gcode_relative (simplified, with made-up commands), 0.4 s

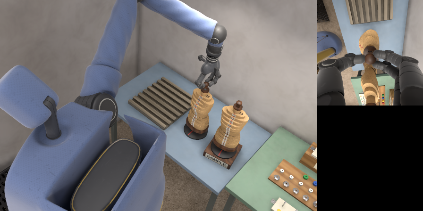R -168 -914 388, 0 0 -100, -45 -89 0, 17, tips 0 -23 158, 15 17 161, -15 17 160. Base. Camera -451 440 1645, 26 -63 -73, -90 -44 7

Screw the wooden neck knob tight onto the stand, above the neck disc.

G91 G1 X-0.2 Y0.4 Z-9.2 A0.0 B0.0 C0.0 S2.2
